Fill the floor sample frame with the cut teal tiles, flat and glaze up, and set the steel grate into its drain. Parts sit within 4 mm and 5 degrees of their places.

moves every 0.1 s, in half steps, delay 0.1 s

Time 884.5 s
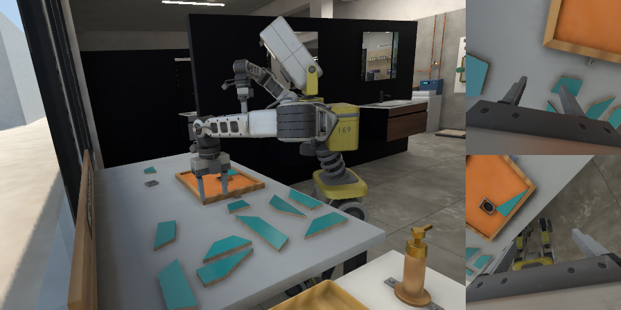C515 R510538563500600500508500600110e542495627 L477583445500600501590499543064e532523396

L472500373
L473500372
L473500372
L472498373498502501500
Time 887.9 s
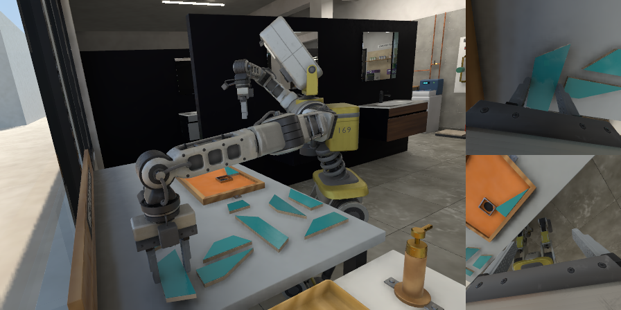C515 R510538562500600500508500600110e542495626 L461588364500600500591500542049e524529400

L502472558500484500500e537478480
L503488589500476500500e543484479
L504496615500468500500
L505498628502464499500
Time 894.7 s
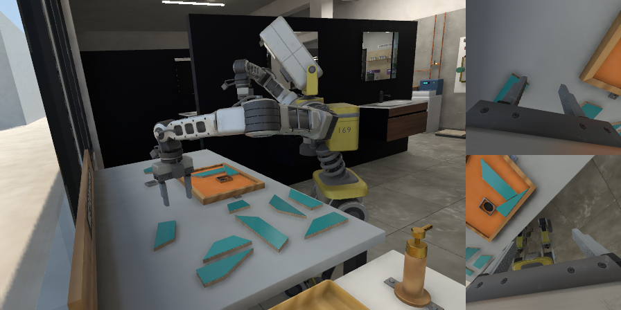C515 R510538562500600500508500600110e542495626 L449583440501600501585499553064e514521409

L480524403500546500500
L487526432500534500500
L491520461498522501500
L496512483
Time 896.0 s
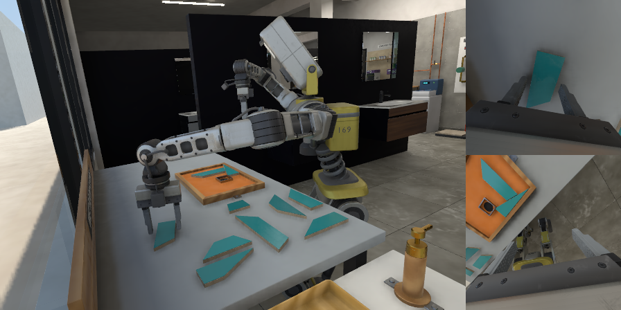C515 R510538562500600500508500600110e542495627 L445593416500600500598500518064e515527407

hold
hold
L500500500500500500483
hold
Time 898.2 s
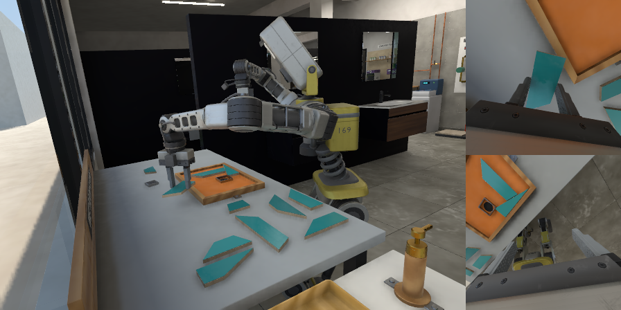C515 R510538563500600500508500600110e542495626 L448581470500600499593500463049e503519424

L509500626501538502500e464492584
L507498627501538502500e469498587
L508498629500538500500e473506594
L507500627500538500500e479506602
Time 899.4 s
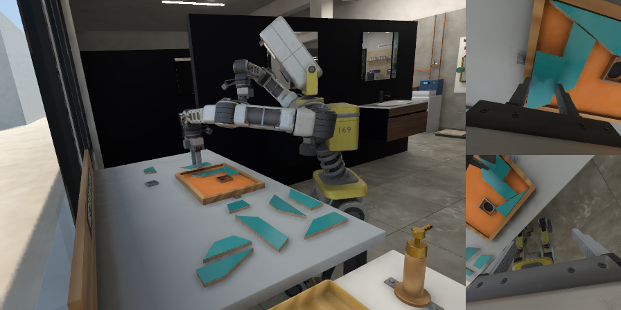C515 R510538563500600500508500600110e542495626 L452585538500600500546500411049e493524478

L499508498
L501502497500500500500
hold
hold
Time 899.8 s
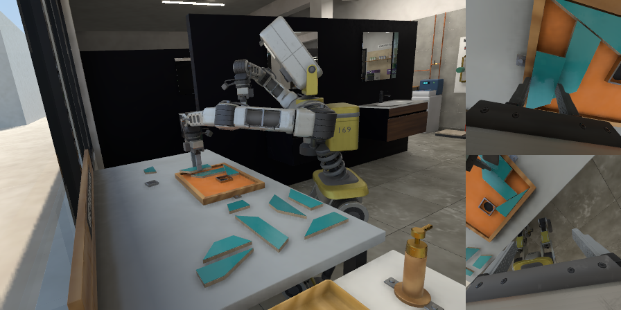C515 R510538563500600500508500600110e542495626 L452587538500600500545500411049e492526478

hold
L500502500
L499504498500498500500
L499506498
L500508500
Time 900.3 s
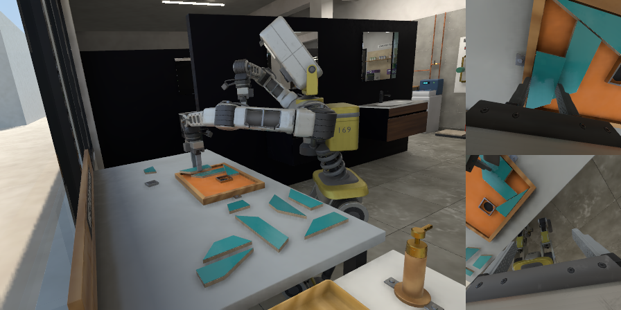C515 R510538563500600500508500600110e542495626 L452588538500600500546500411049e492526478

L500508500
L500508500
L500506500
hold
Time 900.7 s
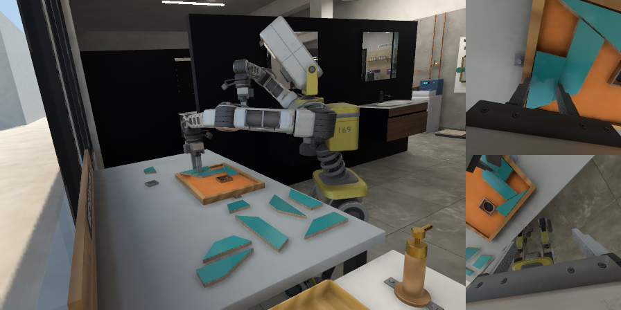C515 R510538563500600500508500600110e542495626 L452590538500600500546500411049e492527478

hold
hold
L501500502500500500510
L500500500500500500506
L500500500
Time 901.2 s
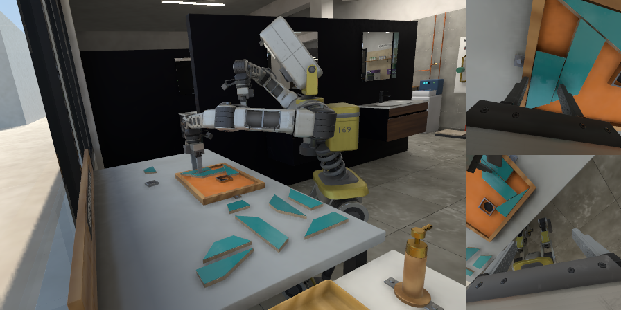C515 R510538563500600500508500600110e542495626 L452590538500600500546500411059e492527478

hold
L500494500500500500509
L500482500
L503472491
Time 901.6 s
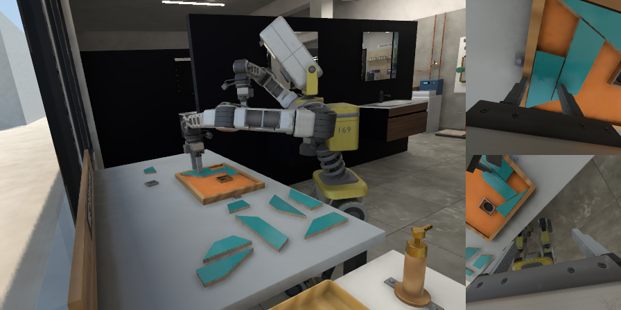C515 R510538563500600500508500600110e542495626 L452589538500600500546500411064e492527478

L507468474
L512474449e497468440
L518488419
L525498395
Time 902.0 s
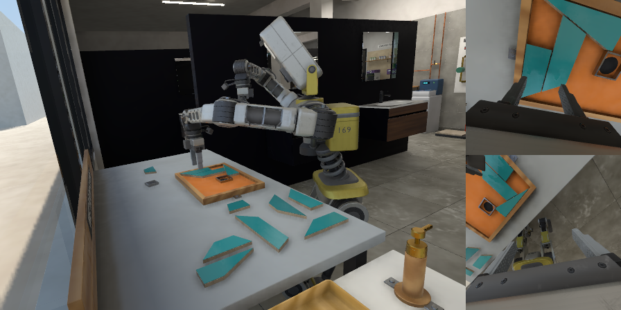C515 R510538563500600500508500600110e542495627 L454583530500600500546500411064e492522471

L529500380
L530500375e523486375
L531500372e535486379
L531500372e544494385
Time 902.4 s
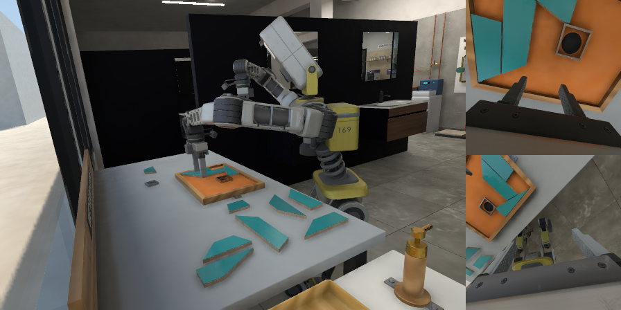C515 R510538562500600500508500600110e542495627 L460583504500600500546501411064e494519445

L530502370e553502388
L530500370e561506396
L531500372e568510403
L530500375e575514410
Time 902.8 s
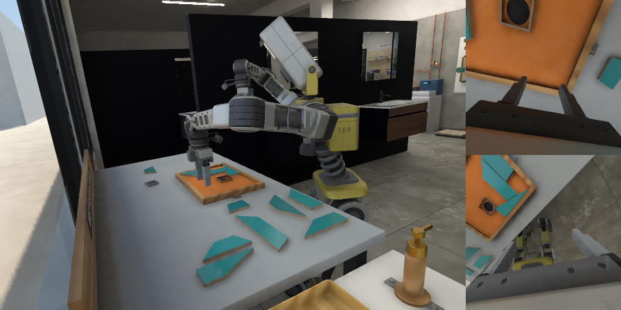C515 R510538562500600500508500600110e542495626 L467583477500600501546501411064e505519420

L529500373
L529500373
L529500373
L530500375498498501500
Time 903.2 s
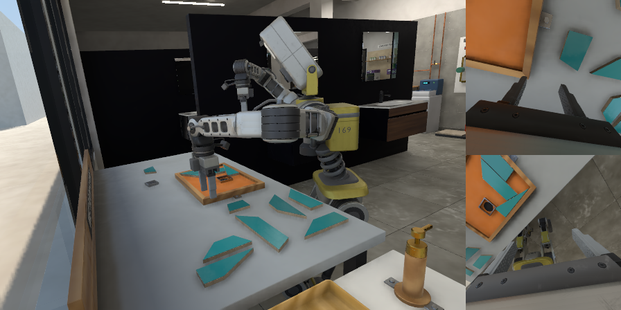C515 R510538562500600500508500600110e542495627 L473583449500600501546501411064e523523401

L530500375
L532502374
L531504372499500498500
L529510376
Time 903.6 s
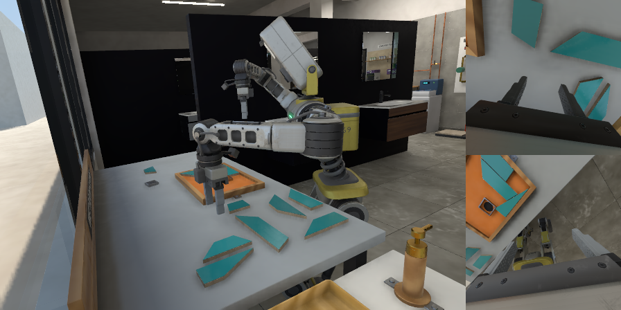C515 R510538563500600500508500600110e542495626 L480583422499600500547501412064e543531391

L527520384
L523526404
L516526430
L510520460
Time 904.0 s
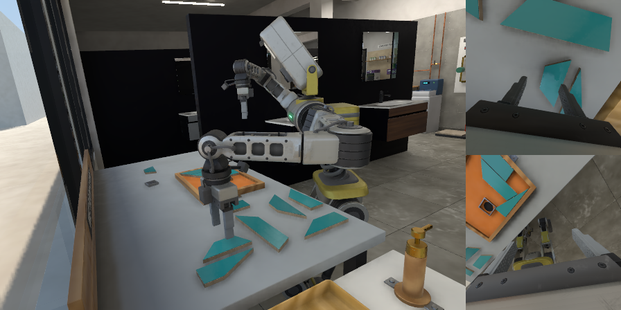C515 R510538562500600500508500600110e542495626 L485588399500600500547500412064e556536388

L503512483
L499506496
hold
hold
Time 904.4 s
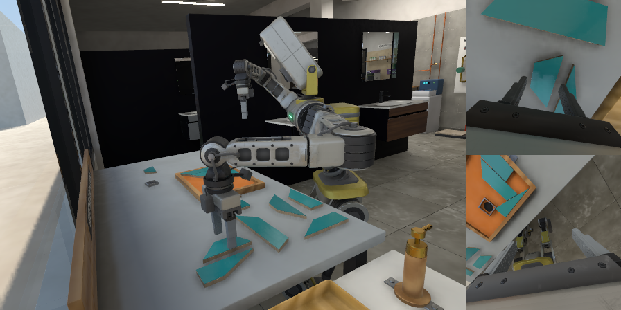C515 R510538563500600500508500600110e542495626 L486590395500600500547500411064e558537388

hold
L500508500
L500516500
L500518500
L500516500500500500493
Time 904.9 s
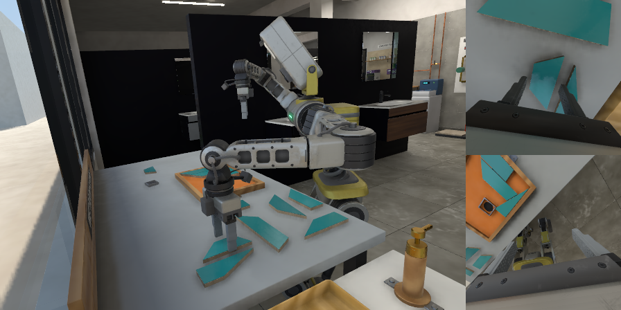C515 R510538563500600500508500600110e542495626 L486592395500600500547500411064e558537388

hold
L500504500500500500483
hold
hold
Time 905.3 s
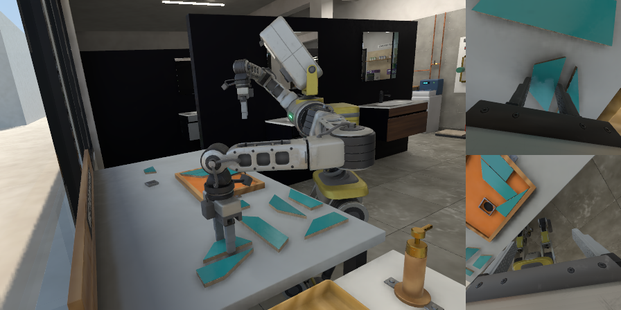C515 R510538563500600500508500600110e542495626 L486594395500600500547500412049e558537388

hold
L500498500
L500486500
L498468501
L501450504
L499442510
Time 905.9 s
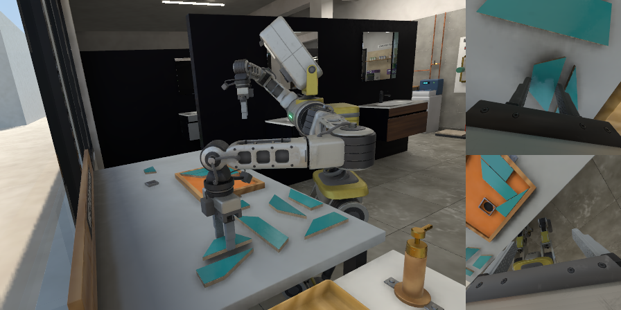C515 R510538562500600500508500600110e542495626 L486591395500600500547500412049e558537388

L500456533
L500474562
L499488594
L501496619
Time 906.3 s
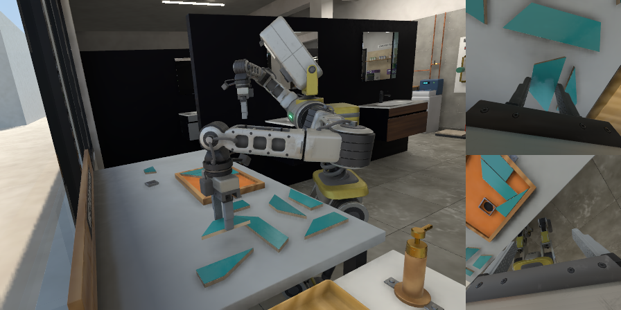C515 R510538562500600500508500600110e542495626 L486582403500600500547500411049e556536388

L501498633
Re500500500 L502500638e438468515
L500500639
L499498637
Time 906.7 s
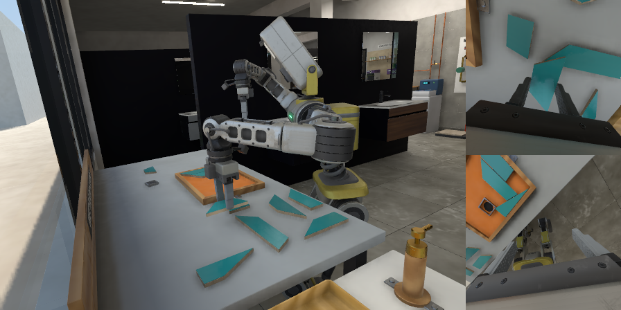C515 R510538562500600500508500600110e542495626 L487581430500600499546499411049e546532390

L502500638502502499500
L502500638e403456556
L500500639e400454573
L500500639e401462586
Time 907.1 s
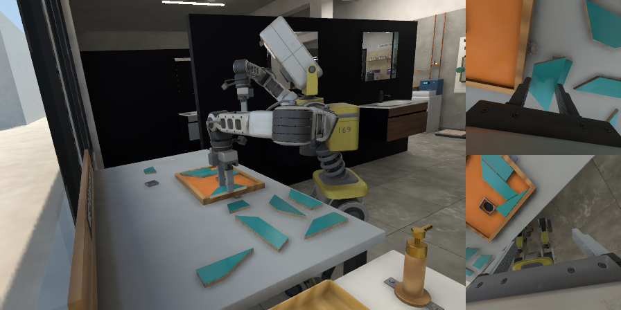C515 R510538562500600500508500600110e542495626 L487581456500600499546499411049e526523399

L500502634e408472596
L499504623e422480597
L498510592e445490577
L497518562e465502552
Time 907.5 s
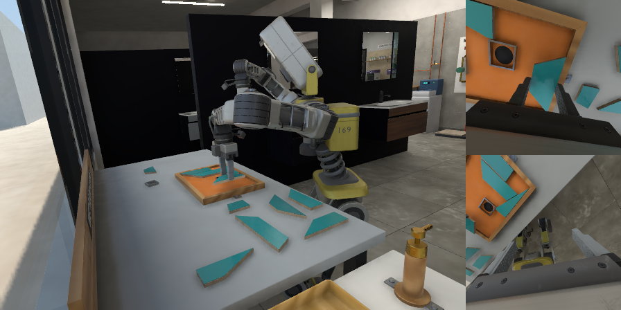C515 R510538563500600500508500600110e542495626 L487582487500600499546499411049e507516419

L499522532e482506526
L499522513501502502500
L498514501
L499508498
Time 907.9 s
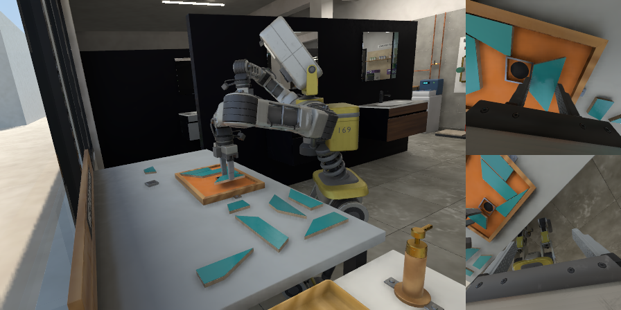C515 R510538563500600500508500600110e542495626 L487586496500600500545500411049e502517427

hold
hold
hold
L500502500
L497506499
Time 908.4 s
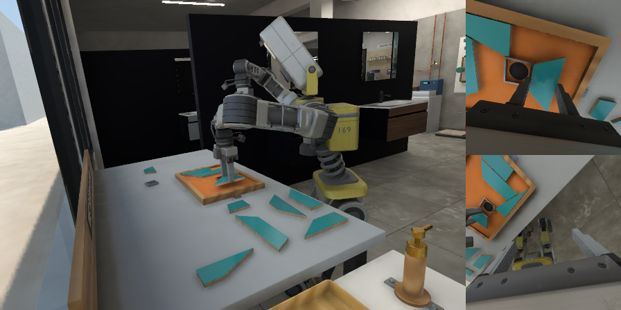C515 R510538563500600500508500600110e542495626 L487587496500600500545500411049e502517427

L497508499
L500506500
L500506500
L500508500
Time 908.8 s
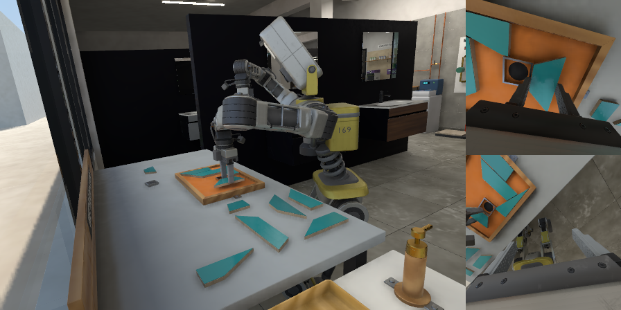C515 R510538563500600500508500600110e542495626 L487589496500600500545500411049e501518427

L500506500
hold
hold
L500500500500500500510
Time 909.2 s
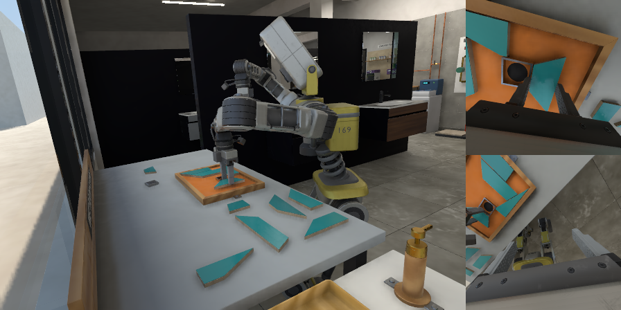C515 R510538563500600500508500600110e542495626 L487590496500600500545500411049e501519427

L500500500500500500506
L500500500500500500505
L500488500
L499476496
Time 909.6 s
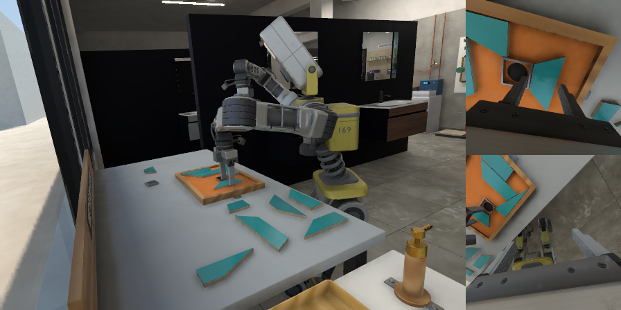C515 R510538563500600500508500600110e542495626 L487590496500600500545500411064e501519427

L500470481
L499472462
L497482430
L495492398e562510419
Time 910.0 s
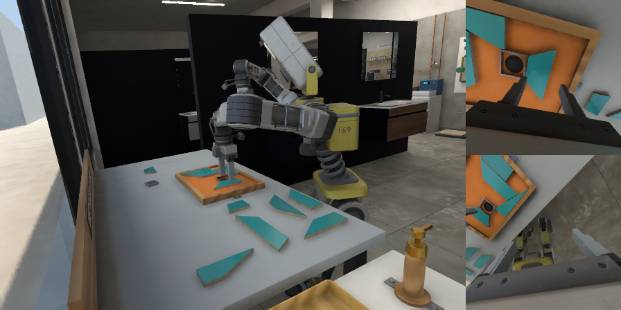C515 R510538563500600500508500600110e542495626 L487584490499600500545500411064e504517423

L495498376e579516410
L494500367e590526412
L495502365e596536420
L494502363e594536436
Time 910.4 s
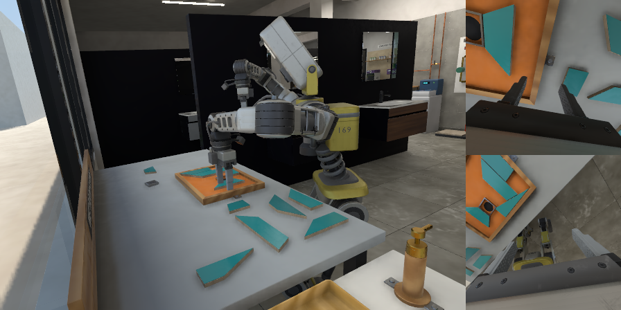C515 R510538563500600500508500600110e542495627 L485583463500600500545501411064e520521404

L492500364
L492500364
L494500363
L494500363
